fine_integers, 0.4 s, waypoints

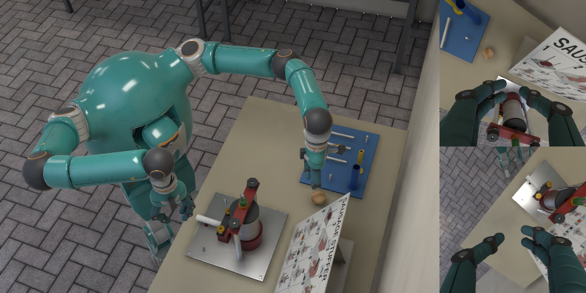R 490 -153 351, -1 0 -100, 26 96 0, 27, tips 0 -22 145, 12 22 147, -12 21 147. L 599 243 265, 5 -6 -100, 82 -56 7, 20, tips 0 19 145, 12 -18 146, -12 -18 146. Base. Camera 1176 -390 1463, -55 32 -77, 60 79 -10
49031,-15312,35120,-4181,-30993,14,2688,0,-2241,14529,1151,2167,14690,-1151,2147,14701,59949,24265,26485,27108,14315,240,1992,0,1908,14469,1152,-1816,14586,-1151,-1772,14600,0,0,0

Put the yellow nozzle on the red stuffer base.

49035,-15321,35113,-4181,-30992,26,2728,0,-2269,14536,1152,2145,14700,-1151,2205,14728,59898,34606,26365,22420,20415,51,1858,0,1909,14564,1151,-1743,14629,-1151,-1772,14653,4,-3,0
